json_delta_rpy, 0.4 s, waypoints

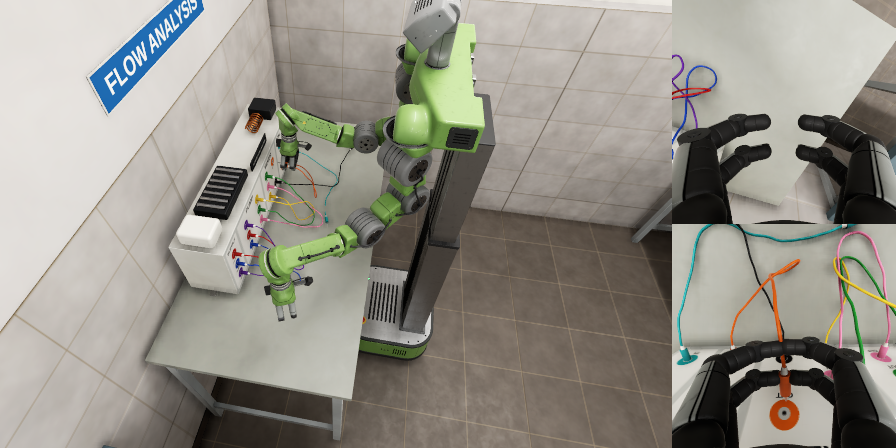R 530 -149 170, 5 0 -100, -2 100 0, 0, tips 17 -5 129, 18 4 129, -18 11 128, -18 -11 128. L 374 497 193, 0 -1 -100, -40 92 -1, 26, tips 18 21 131, 18 -21 130, -18 -21 131, -18 21 131. Base. Camera 125 1012 1284, 11 -62 -78, -98 -18 0

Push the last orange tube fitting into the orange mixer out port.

{"right": {"position": {"x": 22.2, "y": -0.3, "z": -1.1}, "rotation": {"roll": -0.1, "pitch": 0.1, "yaw": -0.7}, "thumb": {"thumb_x": 1.2, "thumb_y": 23.2, "thumb_z": -22.2}, "index": {"index_x": 0.0, "index_y": -34.5, "index_z": -37.4}, "middle": {"middle_x": 0.0, "middle_y": -34.9, "middle_z": -32.9}, "ring": {"ring_x": 0.0, "ring_y": 34.8, "ring_z": -32.4}}, "left": {"position": {"x": 0.2, "y": 0.0, "z": -0.1}, "thumb": {"thumb_x": 0.0, "thumb_y": -0.1, "thumb_z": 0.0}, "index": {"index_x": 0.0, "index_y": -0.5, "index_z": 0.1}, "middle": {"middle_x": 0.0, "middle_y": -0.4, "middle_z": 0.0}, "ring": {"ring_x": 0.0, "ring_y": 0.4, "ring_z": 0.0}}, "base": {"forward": 0.1, "left": 0.0, "turn_left": 0.0}}
